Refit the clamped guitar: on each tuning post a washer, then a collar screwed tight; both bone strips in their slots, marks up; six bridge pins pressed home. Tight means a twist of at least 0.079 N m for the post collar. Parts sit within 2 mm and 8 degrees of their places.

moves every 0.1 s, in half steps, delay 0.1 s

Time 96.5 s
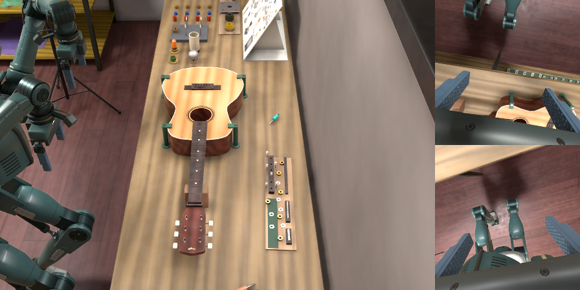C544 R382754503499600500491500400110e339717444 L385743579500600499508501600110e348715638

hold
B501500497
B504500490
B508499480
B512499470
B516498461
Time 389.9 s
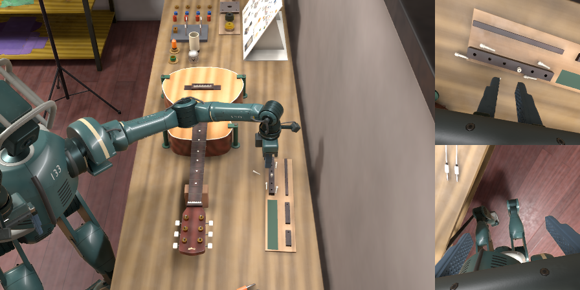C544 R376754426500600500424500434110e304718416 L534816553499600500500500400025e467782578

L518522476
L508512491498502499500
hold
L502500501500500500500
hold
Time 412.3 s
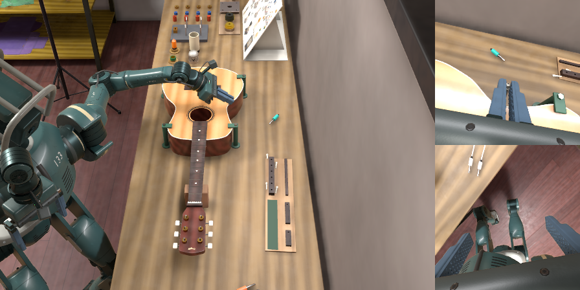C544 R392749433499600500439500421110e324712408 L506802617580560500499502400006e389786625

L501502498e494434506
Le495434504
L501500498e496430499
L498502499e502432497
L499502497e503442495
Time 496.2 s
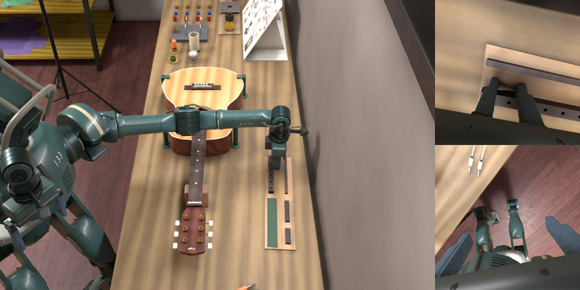C544 R392749433499600500439500421110e324712408 L544831565500600500494500400028e469781566

hold
L502484501
L497470501
L482468498
L463476498
L452482497
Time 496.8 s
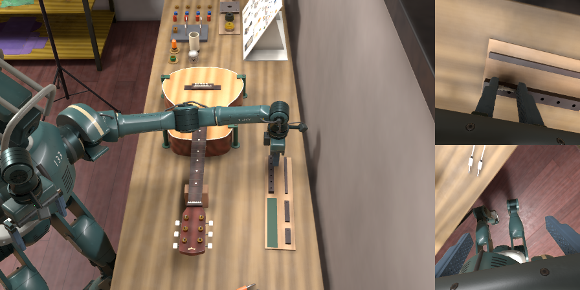C544 R392749433499600500439500421110e324712408 L541825565500600500493500400028e468781570

L443494496
L443508496
L454516497
L473516497
L489512498
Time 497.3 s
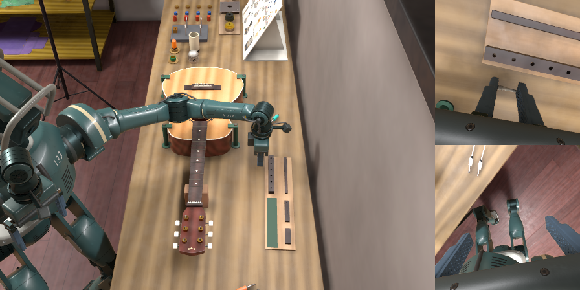C544 R392749434499600500439500421110e324712408 L528826564500600500493500400028e459785588

hold
L500500500
hold
L500502500
L500514500
L500526500
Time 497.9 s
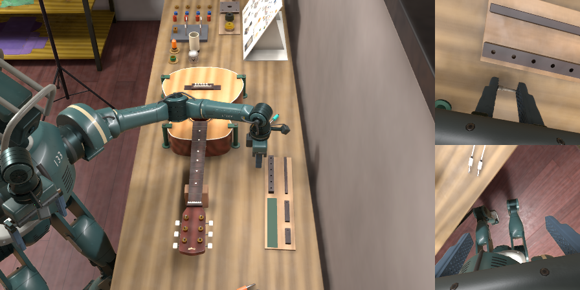C544 R392749433499600500439500421110e324712408 L528827564500600500493500400028e458786589

L500528500
L501520498
L500510500
hold
hold
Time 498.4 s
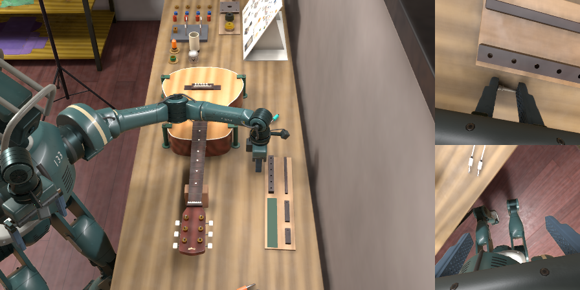C544 R392749433499600500439500421110e324712408 L528832564500600500493500400028e458787590

L500502500
hold
L500504500
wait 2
L500502500500500500510
L500500500500500500507
hold
L501498498
L501488498
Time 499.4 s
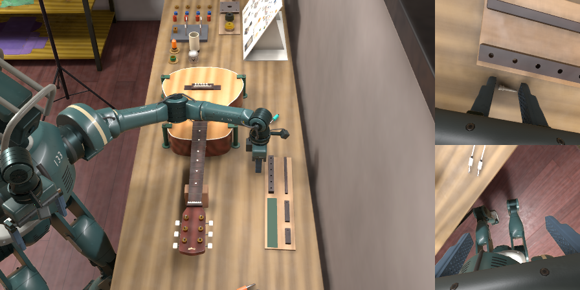C544 R392749433499600500439500421110e324712408 L528832564500600500494500400035e458787590

L500476500
L499466502
L502462501
L500474500
hold
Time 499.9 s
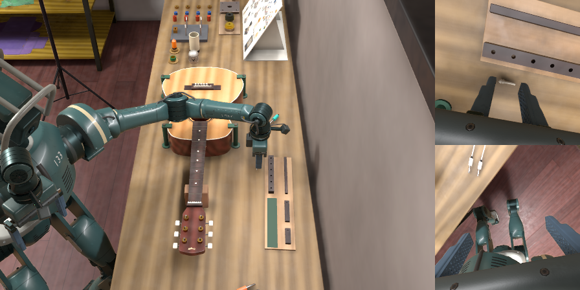C544 R392749433499600500439500421110e324712408 L528826564500600500493500400035e459785589

hold
hold
L500496500500458500482
L501492503501418498500
L499496504501402498500
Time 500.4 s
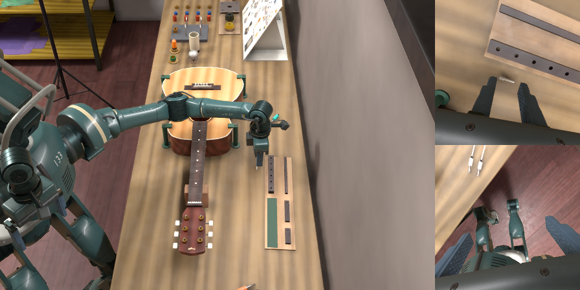C544 R392749433499600500439500421110e324712408 L528824564500600500514500401029e459785589

L498502506500400500500
L497506508500398500500
L498508506501400498500
L498510506501400498500
L498510503498408499500
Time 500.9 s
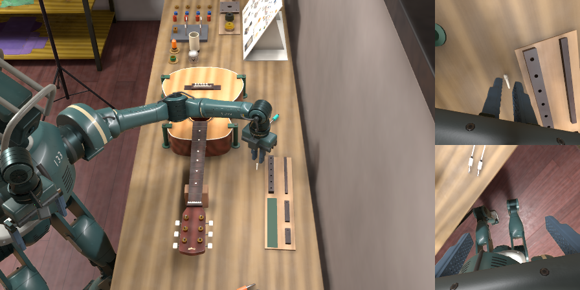C544 R392749433499600500439500421110e324712408 L527825566500600500586500450017e458786590

L499506502500440500500
hold
L500500500500496500500
L500500500
hold
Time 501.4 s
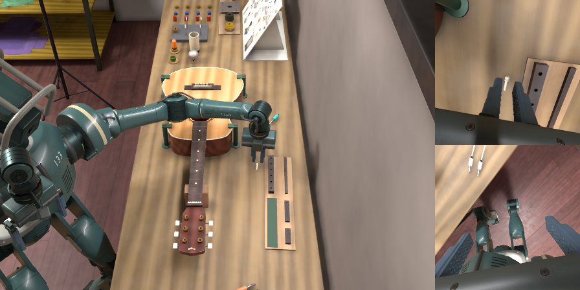C544 R392749433499600500439500421110e324712408 L527826566500600500599500484017e458787590

L500502500500500500497
L498512499500498500500
L497522501500494500500
L497524501
L500522500
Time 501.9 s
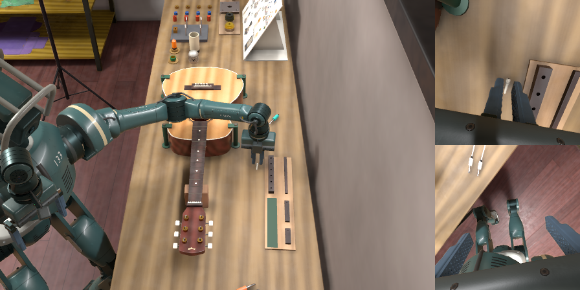C544 R392749433499600500439500421110e324712408 L527829566500600500599500486014e457787591

L500518500
L501514498
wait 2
L500502500
hold
L500502500500500500486
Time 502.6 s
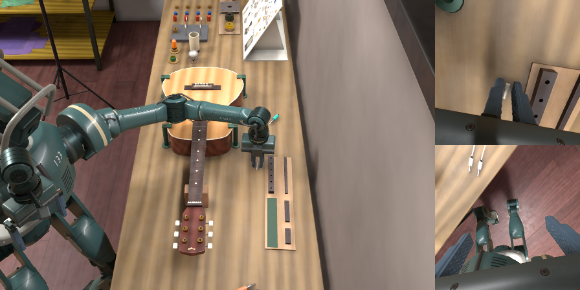C544 R392749433499600500439500421110e324712408 L527832566500600500599500486014e457788591

hold
hold
hold
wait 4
L500482500
L500460500
